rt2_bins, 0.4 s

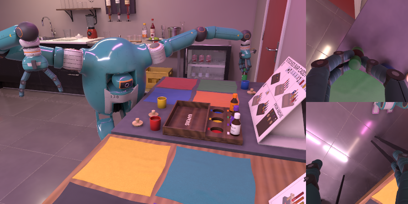R 328 -380 192, 0 0 -100, 0 100 0, 126, tips 0 -75 146, 12 74 147, -12 74 147. L 162 866 94, 3 15 -99, 99 -14 0, 10, tips 0 14 145, 12 -13 147, -12 -14 146. Base. Camera 1298 -259 485, -86 33 -38, 37 93 -2

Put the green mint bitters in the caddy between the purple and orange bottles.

0 128 128 128 128 128 128 0 128 128 128 128 128 128 128 128 128 127 123 141 128 128 128 255 128 128 128 128 128 128 128 128 128 128 128 128
